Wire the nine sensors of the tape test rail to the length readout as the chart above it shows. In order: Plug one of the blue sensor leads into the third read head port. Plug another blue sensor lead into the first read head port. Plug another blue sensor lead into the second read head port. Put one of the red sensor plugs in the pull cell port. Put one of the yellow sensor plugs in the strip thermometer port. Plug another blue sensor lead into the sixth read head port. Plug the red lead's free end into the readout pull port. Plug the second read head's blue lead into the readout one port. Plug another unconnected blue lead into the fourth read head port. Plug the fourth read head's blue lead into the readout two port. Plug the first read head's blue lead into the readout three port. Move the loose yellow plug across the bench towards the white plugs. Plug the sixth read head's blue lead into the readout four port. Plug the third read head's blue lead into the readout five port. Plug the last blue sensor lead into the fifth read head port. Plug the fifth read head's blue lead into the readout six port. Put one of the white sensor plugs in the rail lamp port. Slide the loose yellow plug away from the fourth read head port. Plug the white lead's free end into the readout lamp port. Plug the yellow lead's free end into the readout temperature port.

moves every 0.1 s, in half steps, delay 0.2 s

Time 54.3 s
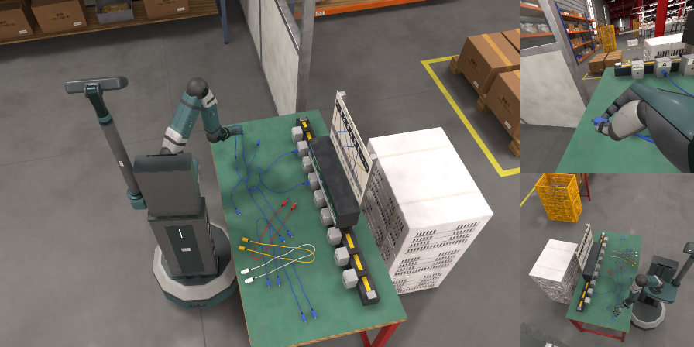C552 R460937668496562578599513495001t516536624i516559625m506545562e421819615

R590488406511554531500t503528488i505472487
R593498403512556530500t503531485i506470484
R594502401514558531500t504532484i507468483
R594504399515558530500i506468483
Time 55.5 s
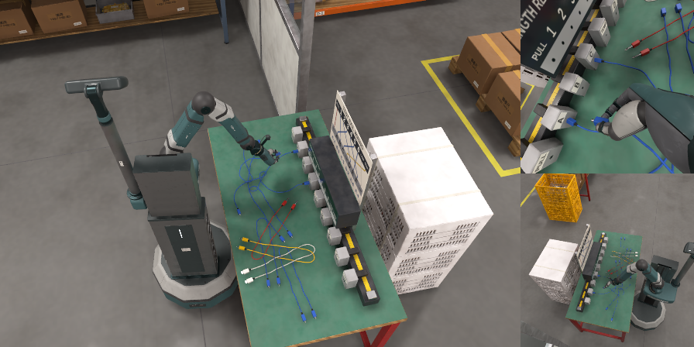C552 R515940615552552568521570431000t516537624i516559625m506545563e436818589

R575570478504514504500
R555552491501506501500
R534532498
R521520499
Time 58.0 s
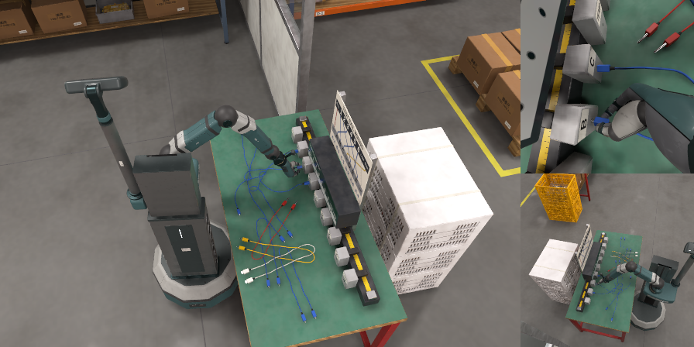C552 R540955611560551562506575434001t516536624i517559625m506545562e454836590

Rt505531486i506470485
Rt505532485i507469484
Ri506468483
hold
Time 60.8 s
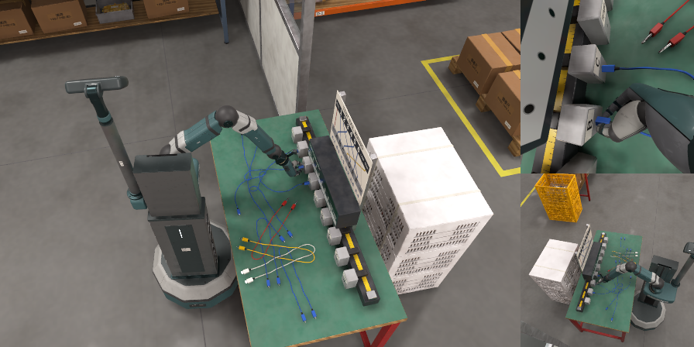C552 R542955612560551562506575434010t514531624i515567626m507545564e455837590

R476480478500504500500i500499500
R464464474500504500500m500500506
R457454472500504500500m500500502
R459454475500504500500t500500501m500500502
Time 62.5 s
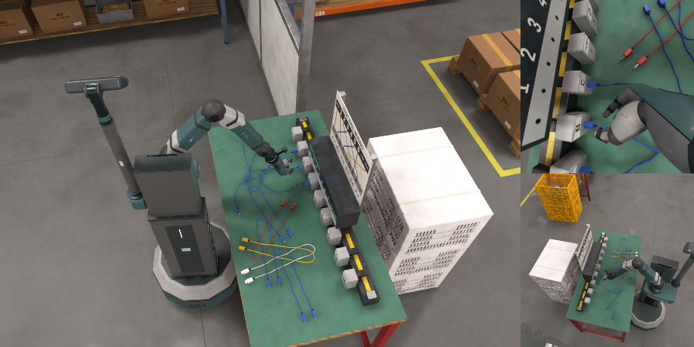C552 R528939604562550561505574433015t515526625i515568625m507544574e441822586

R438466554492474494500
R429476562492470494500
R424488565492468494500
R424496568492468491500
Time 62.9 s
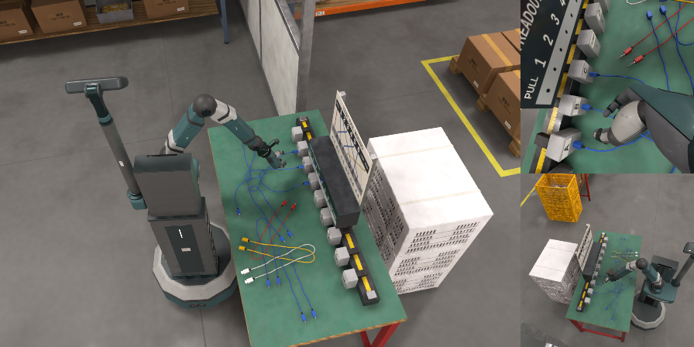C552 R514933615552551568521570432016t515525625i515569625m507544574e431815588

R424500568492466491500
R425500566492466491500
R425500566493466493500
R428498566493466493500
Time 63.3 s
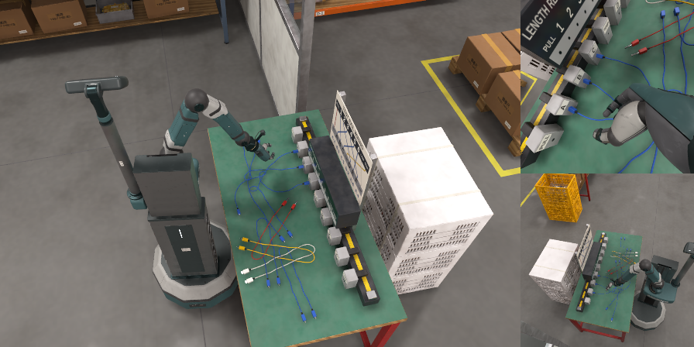C552 R499933626540553575539564434016t515525625i515569625m507544574e423811591

R431500564493468493500
R439500555494470494500
R450500546494476494500
R465498533499484496500
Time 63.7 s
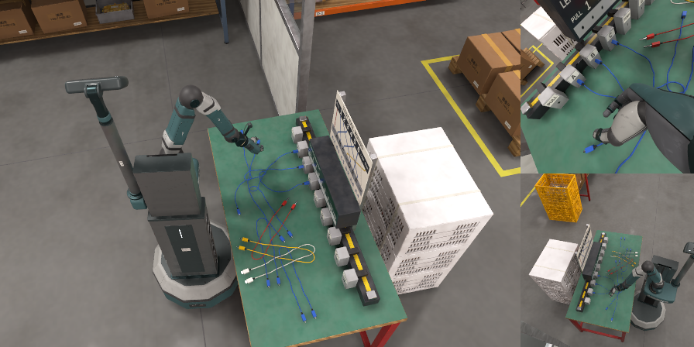C552 R485933638525555580556559442016t515525625i515569625m507544574e418810594

R475500524500490497500
R487500515499494499500
R493500510
R496500504500498500500
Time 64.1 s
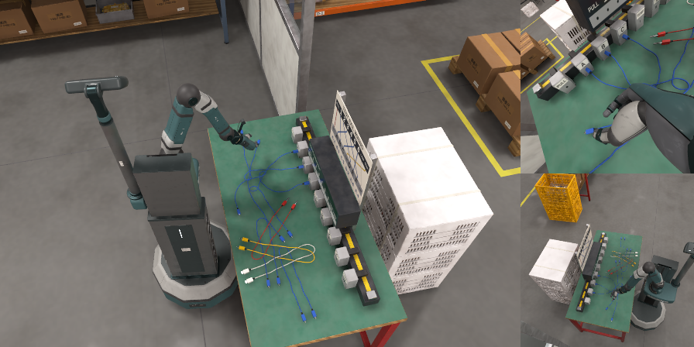C552 R479932643519556581563556446016t515525625i515569625m507544574e416809595

R499500501
hold
hold
hold
B500500497
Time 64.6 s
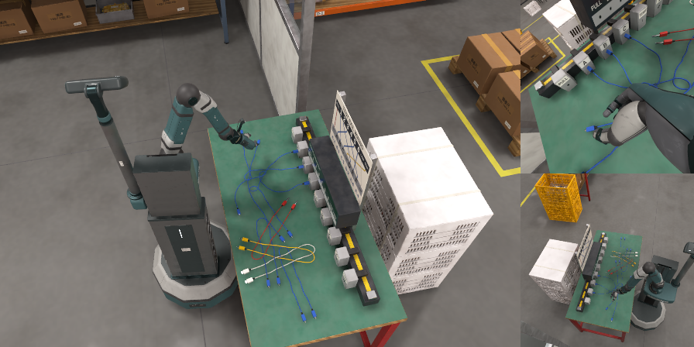C552 R479932643519556581563556447016t515525625i515569625m507544574e416809596

B500500490
B500500482
B500500475
B500500469
B500500462
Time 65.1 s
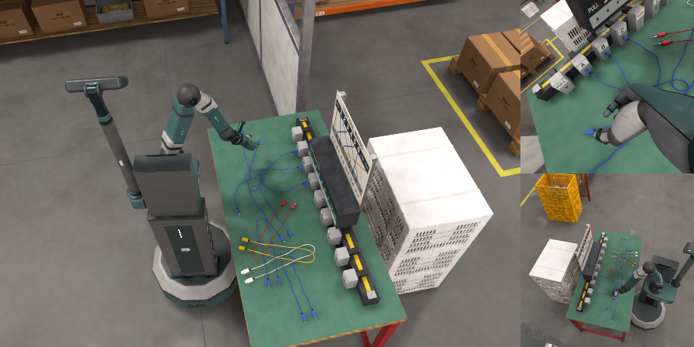C552 R482932639522556580561556444016t515525625i515569625m507544574e418809594

R501500499 B500500456
B500500450
B500500444
B500500438
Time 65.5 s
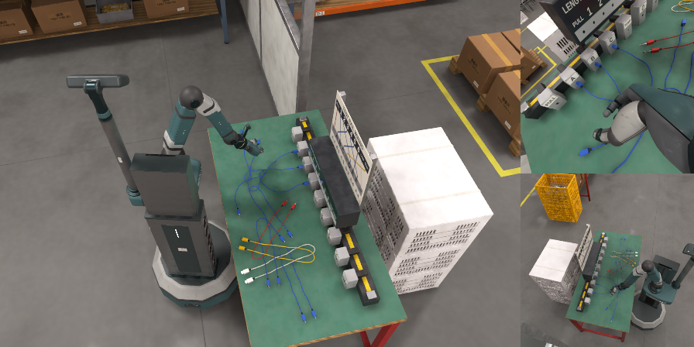C552 R491932626532556577553556437016t515525625i515569625m507544574e421809590

B500500434
B500500429
B500500425
R500500497 B500500421
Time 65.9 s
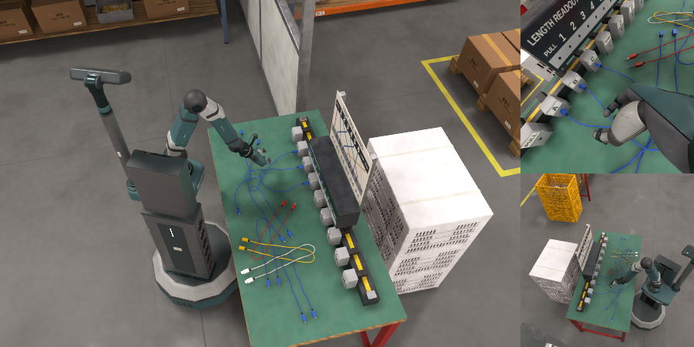C552 R501932605546556569540556428016t515525625i515569625m507544574e426809583

B500500419
B500500416
B500500414
B500500413
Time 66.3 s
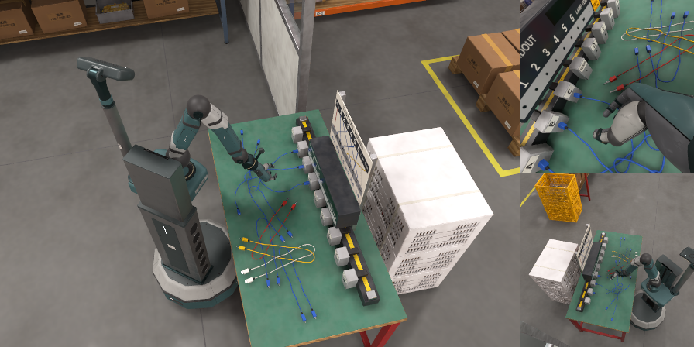C552 R508933581559556558525556421016t515525625i515569625m507544574e430809574

B500500413
B500500412
B500500413
B500500414
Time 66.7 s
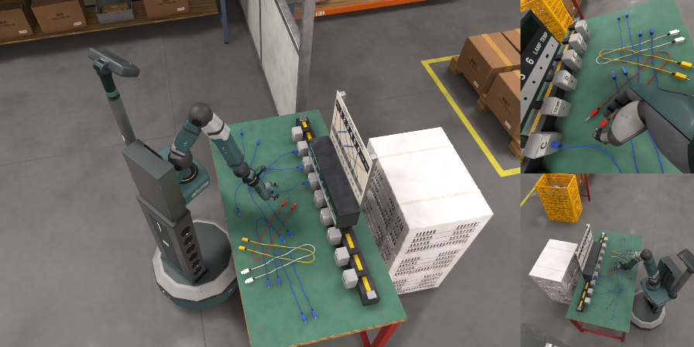C552 R508933546573556539501556417016t515525625i515569625m507544574e431809563

B500500416
B500500417
B500500421
B500500424
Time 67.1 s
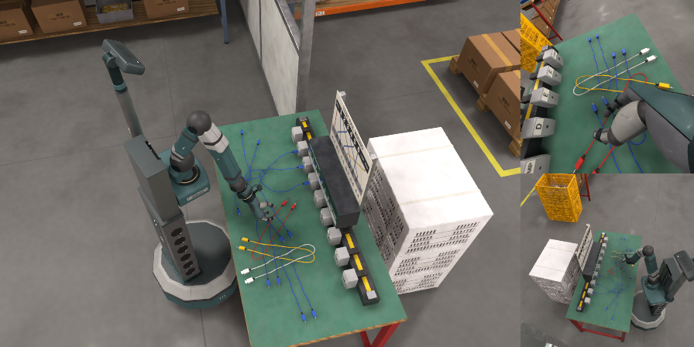C552 R500933517581556520481556420016t515525625i515569625m507544574e430809552

B500500429
B500500434
R500500500 B500500439
B500500443
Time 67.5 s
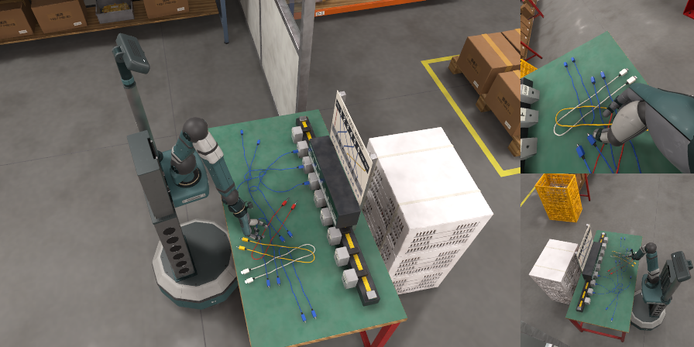C552 R490933497583556504466556425016t515525625i515569625m507544574e427809543

B500500449
B500500456
B500500462
R500500500 B500500468
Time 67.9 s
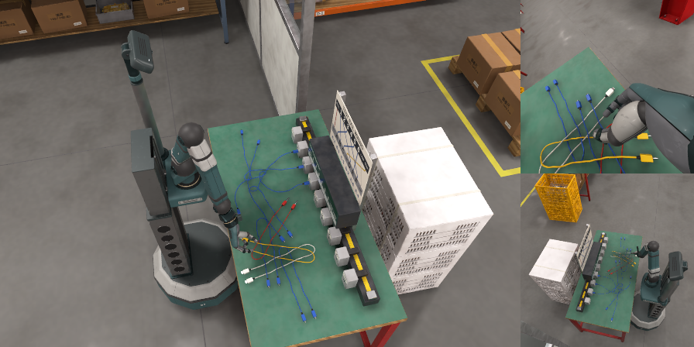C552 R477933480582556490453556432016t515525625i515569625m507544574e423809537

B500500475
B500500482
R501498501 B500500489
B498500496
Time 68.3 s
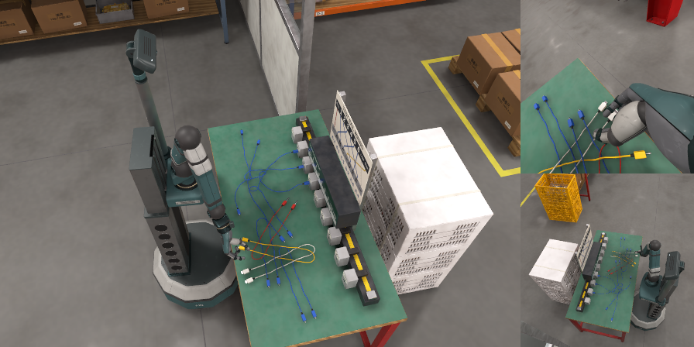C552 R470933474581556484449556435016t515525625i515569625m507544574e421809535

B490500500
B476500501
B461500501
B449500501
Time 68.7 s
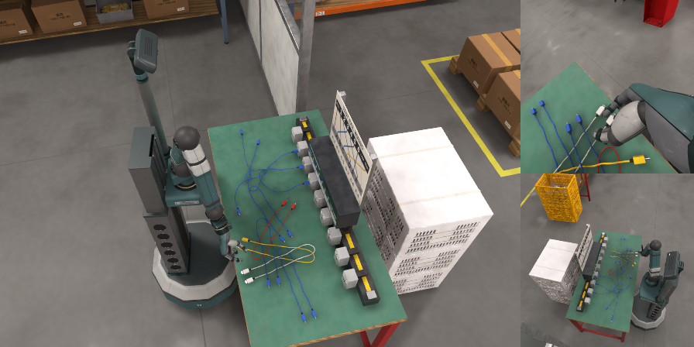C552 R467933473581556483448556436016t515525625i515569625m507544574e417809534

B443500501
B441500501
B442500500
B449500500
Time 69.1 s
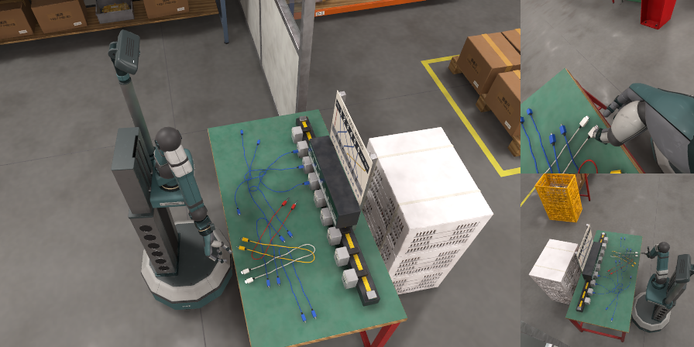C552 R443932471581556483448556436016t515525625i515569625m507544574e394809533

B459500500
B473500500
R503502500 B488500500
hold
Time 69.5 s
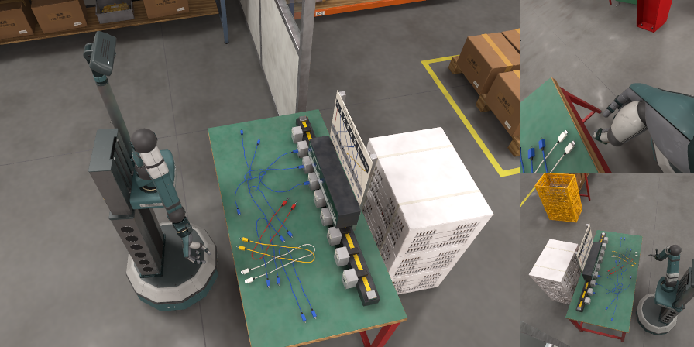C552 R424932470581555483448556436016t515525625i515569625m507544574e376809532

hold
hold
hold
hold
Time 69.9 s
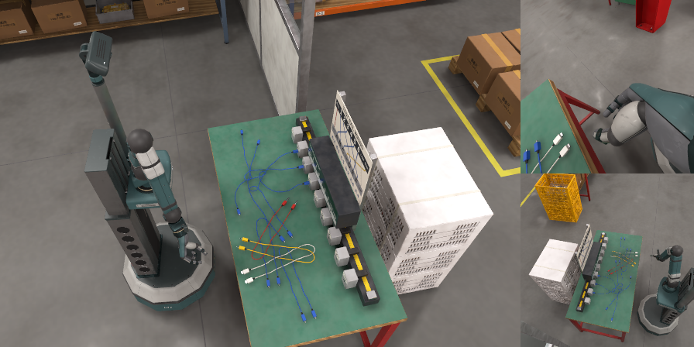C552 R424933470581556483448556436016t515525625i515569625m507544574e376809532

hold
R521502519497488503500
R546504539493476504500
R574504560489462505500
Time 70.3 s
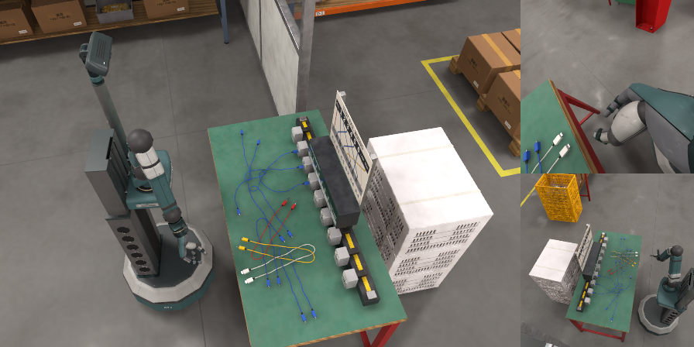C552 R426933472581556485450555434016t515525625i515569625m507544574e376809532

R590504574486454508500
R599506583484450507500
R603506587483448505500
R604506586483448505500
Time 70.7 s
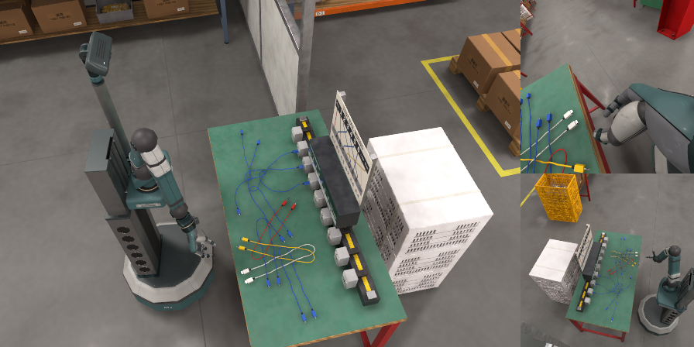C552 R440934484581559502467547418016t515525625i515569625m507544574e383810535

R606504587483448505500
R606504590482450504500
R606504590482452501500
R604504591482454501500
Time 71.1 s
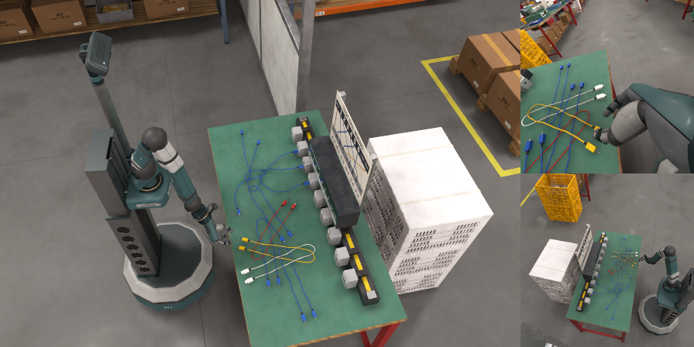C552 R460935502574564522498535406016t515525625i515569625m507544574e392813538

R604504591482454501500
R604504591480454500500
R604506591480456500500
R603506590480458497500
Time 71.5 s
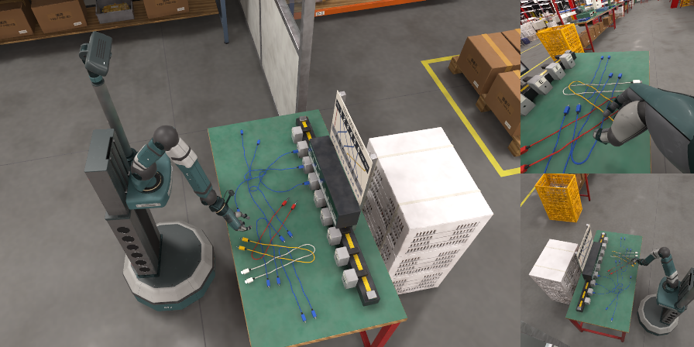C552 R483936523562570537533520408016t515525625i515569625m507544574e403817544

R601506591480460497500
R601512591480462497500
R596520585482466495500
R569542564486476497500
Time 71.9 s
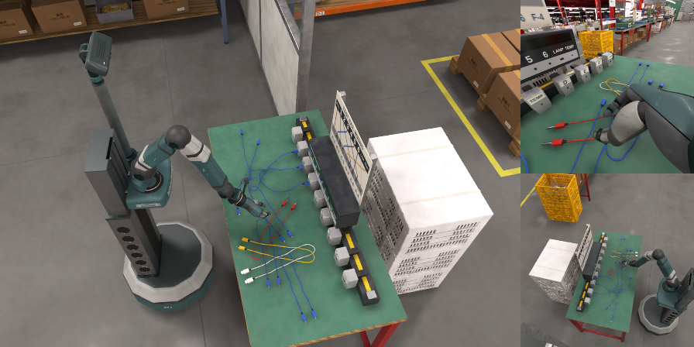C552 R503938542551575543558507419016t515525625i515569625m507544574e413824550

R539558538492486497500
R515554516
R506540506
R501522501500500500500
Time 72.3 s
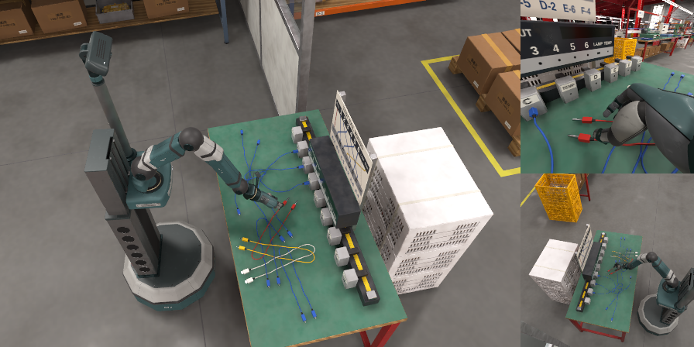C552 R513949551547577543568500427016t515525625i515569625m507544574e423834553

R500512500
hold
hold
hold
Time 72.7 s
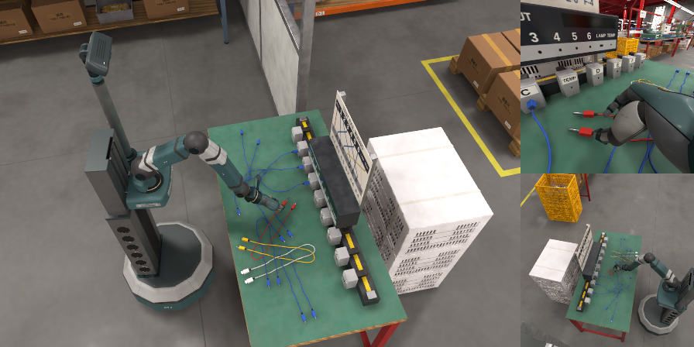C552 R513952551547577544568500427016t515525625i515569625m507544574e425836553

R510506513501498499500
R521514524501496499500
R525524529501494499500
R522528529
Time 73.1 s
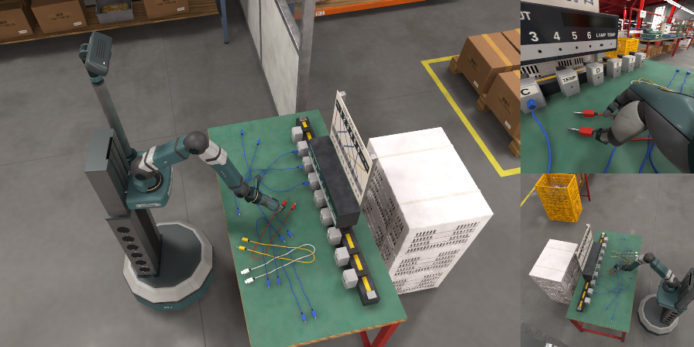C552 R514953553547576544569500427016t515525625i515569625m507544574e426838554

R514530520501496499500
R507528510
R503522503
R500516500500500500500
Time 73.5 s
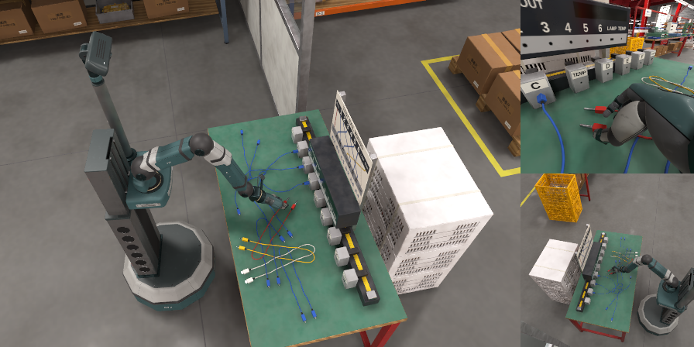C552 R518959558546576546571500429016t515525625i515569625m507544574e430844555

R500510500
R500506500
hold
R500504500
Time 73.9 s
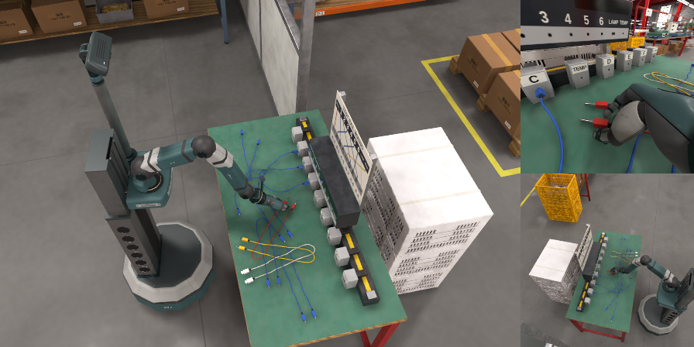C552 R518961558546576546571500429016t516525625i515569625m507544574e431846555

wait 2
Rt499506500i500495500
hold
Ri500495500
Rt499506500i500495500
Rt498505500i500495500
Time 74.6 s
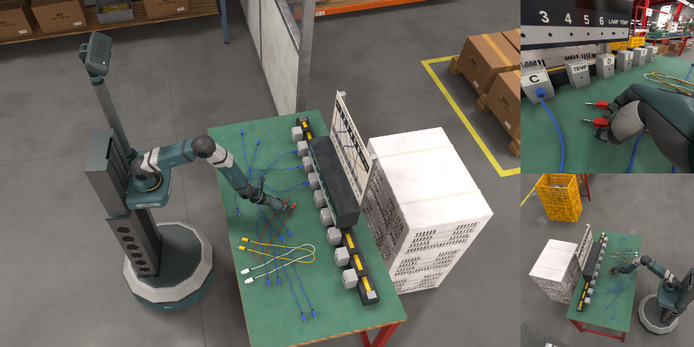C552 R518962559546576546571500429010t517529625i516565626m507544574e431846556

R499504499t498506500i500494500
Rt498506500i500494500
Rt498503499i500498499
Rt500514495i502487495m500500498
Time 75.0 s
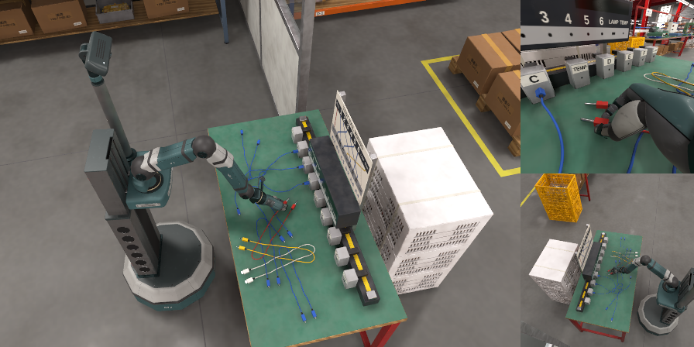C552 R518961558546576546571500429004t517533625i516560626m507544574e431846555

Rt501526489i504476489m500500497
Rt502534483i506469483
Ri505469483m500500497
Rt502532484i502468483m500500497
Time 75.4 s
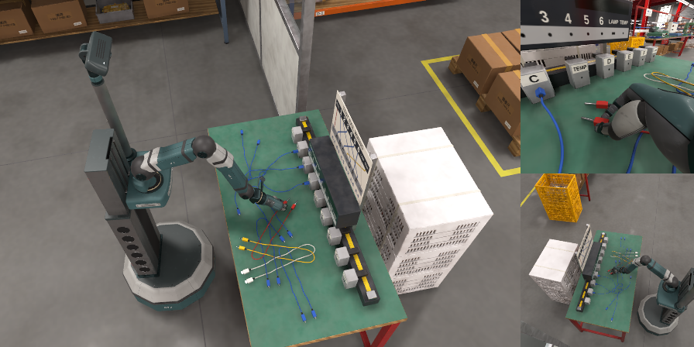C552 R518962558546576546571500429000t517536625i519559626m507544572e431846555

Rm500500497
Ri506469484m500500497
hold
Rm500500497
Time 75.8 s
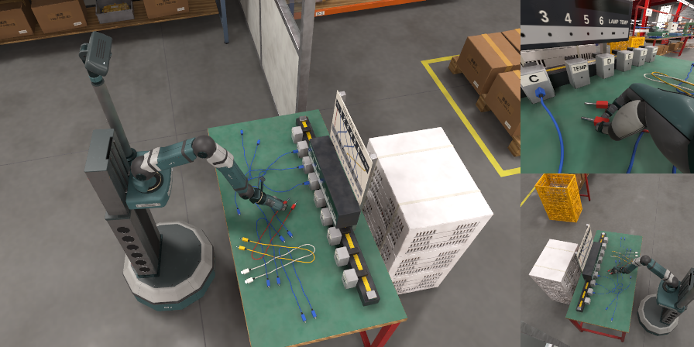C552 R518962558546576546571500429000t517536624i516559625m507544569e431846555

R499490499
R499468499t503532485m500500497
R499438493t503529487i506471486m500500497
R496416484500502500500t502522491i504477490
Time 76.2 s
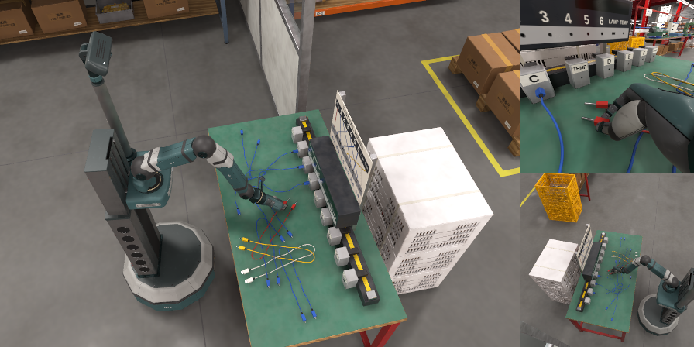C552 R518960558546576546571500429000t516537624i516559625m507544566e430843555

R492406472500506500500t501516494i503483494m500501498
R487410457500508500500t501514495i502484494
R481418443500510500500
R477426433500512500500
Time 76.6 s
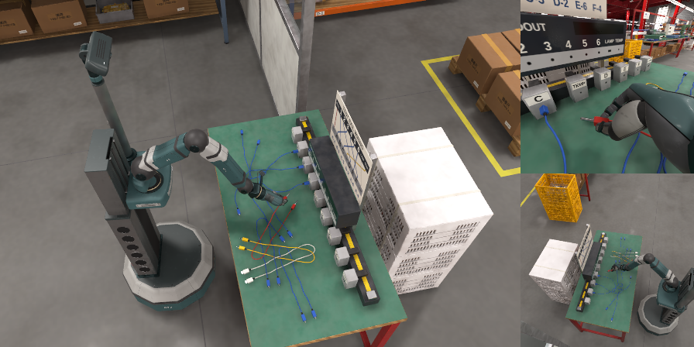C552 R516941552548576544568500427001t516536624i516559626m507545563e420830554

R476430429501514501500
R476430426501514501500
R479426429499514501500t502518493i504481492
R479422437499512501500t502517494i503482493
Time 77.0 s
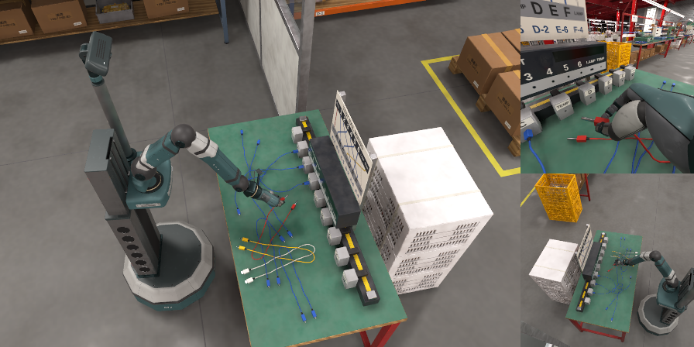C552 R512925538552576540560500420001t516536624i516559625m507545562e409821550

R483414450500510500500t501515495i502484494
R488406464500506500500
R493398479
R497396489500502500500
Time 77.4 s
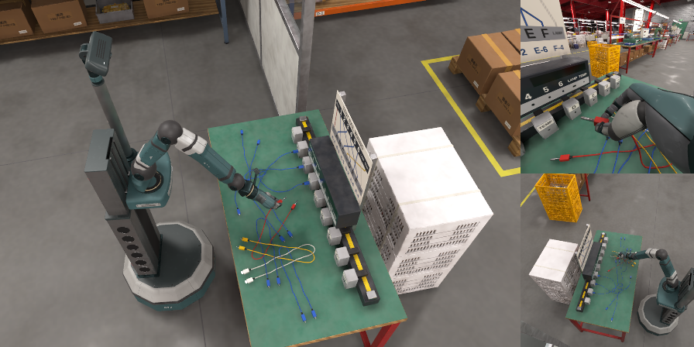C552 R509907527555576536555500416002t517535624i516559625m507545562e397813549

R500394497
R500396500
R500396500
R500396500
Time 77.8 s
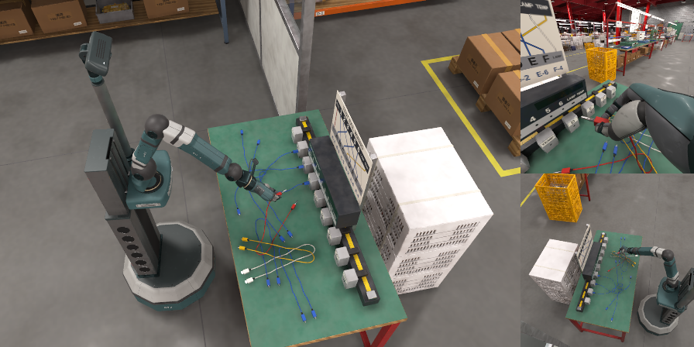C552 R508885526555576535554500416002t517535624i516559625m507545562e386808552

R500396500
R501396501
R501396501499500499500
R500396500496500493500
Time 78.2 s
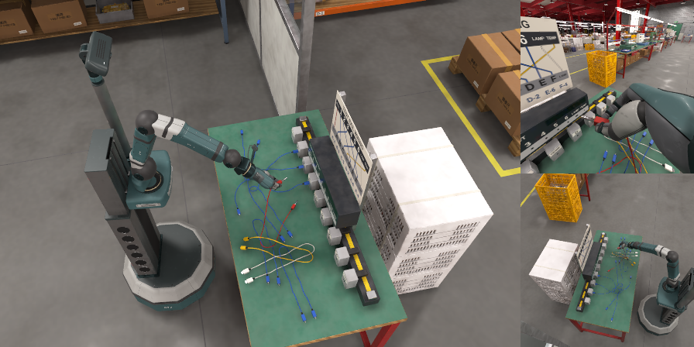C552 R508866526555576535554500416002t517535624i516559625m507545562e379805554

R500396500495500489500
R499396501496500487500
R499398501496500487500
R499398501495500486500
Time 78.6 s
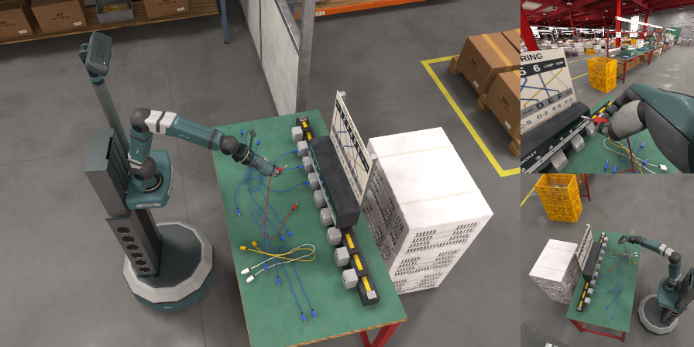C552 R508844526559573534554495416002t517535624i516559625m507545562e375804556

R499398501495500486500t502519493i503482493
R499398501496500487500t502522491i504479491
R500398500496500487500t503525489i505476489
R500398500496500487500t503528488i505473487
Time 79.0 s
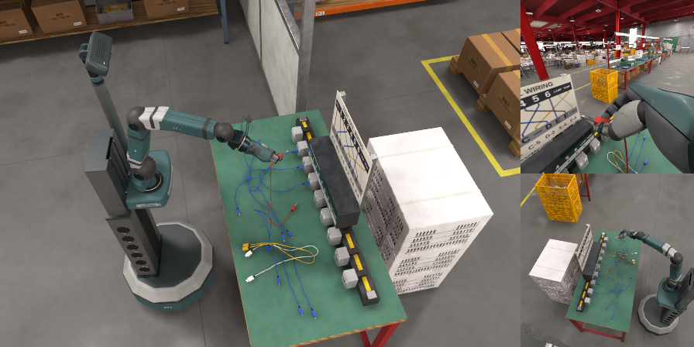C552 R508820526567568532553487416001t517536624i516559625m507545562e372803556

R500396500496500487500t503531486i505470485
R499398501496500487500t503532485i506468484
R499398501496500484500
R499398501496500484500i506468483
